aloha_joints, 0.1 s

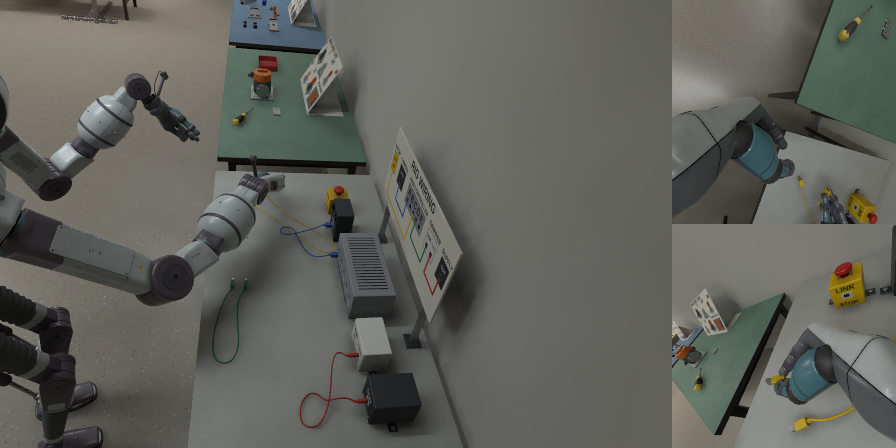R joints 69 12 -56 70 52 -35 75, 863 208 886, -4 89 -45, 96 -9 -25, 0, tips 22 42 153, 24 71 155, 9 55 79. L joints 31 23 23 115 42 -100 119, 668 432 967, 67 -64 -37, 0 -50 86, 10, tips 22 -36 153, 23 -80 155, 9 -54 93. Torso joints 492. Base. Camera 362 -1087 1885, 42 63 -65, 88 -45 14
[0.542, 0.402, 0.404, 2.004, 0.724, -1.748, 2.076, 0.09, 0.022, -0.036, 0.153, 0.023, -0.080, 0.155, 0.009, -0.054, 0.093, 1.204, 0.203, -0.972, 1.229, 0.915, -0.610, 1.307, 0.00, 0.022, 0.042, 0.153, 0.024, 0.071, 0.155, 0.009, 0.055, 0.079, 0.492, 0.000, 0.000, 0.000]

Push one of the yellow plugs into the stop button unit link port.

[0.542, 0.402, 0.404, 2.004, 0.724, -1.748, 2.076, 0.09, 0.021, -0.036, 0.153, 0.023, -0.080, 0.155, 0.009, -0.054, 0.092, 1.167, 0.199, -0.900, 1.275, 0.823, -0.662, 1.495, 0.00, 0.025, 0.064, 0.146, 0.028, 0.050, 0.147, 0.009, 0.055, 0.079, 0.492, 0.000, 0.000, 0.000]
